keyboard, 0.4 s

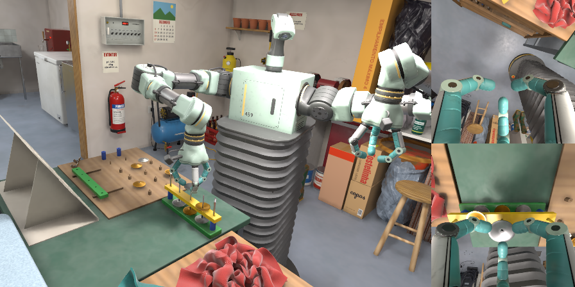R -39 478 846, 0 100 0, -22 0 97, 37, tips 0 -29 133, 22 12 133, -22 12 133. L 423 292 726, 0 100 0, -99 0 -11, 31, tips 0 23 132, 20 -12 133, -20 -12 133. Base. Camera 1410, 3 36 93, 100 -8 0

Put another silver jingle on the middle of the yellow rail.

R> d1 f34 x15 thumb 0 -1 1 middle -1 1 1
